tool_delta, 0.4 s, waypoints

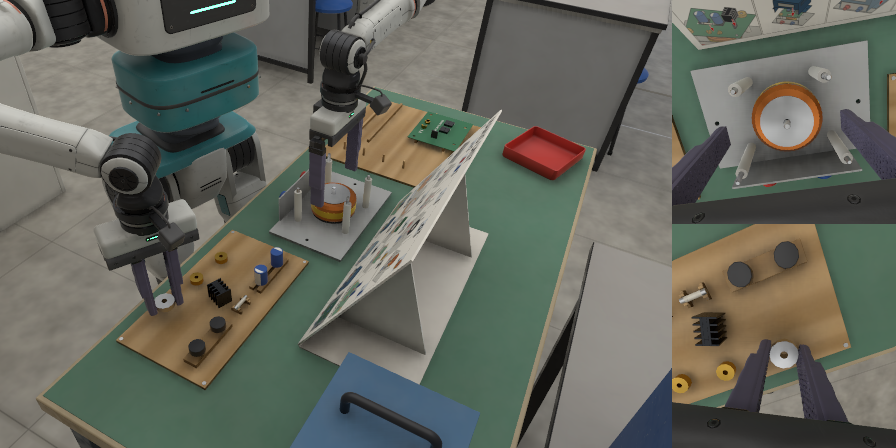R -237 652 560, 0 100 0, -84 0 -54, 31. L 30 612 842, 0 100 0, -48 0 -88, 128. Base. Camera 686, 3 65 76, 100 -5 0

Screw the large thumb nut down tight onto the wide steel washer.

R500376461500500473469 L520387471502495543500 B500500500
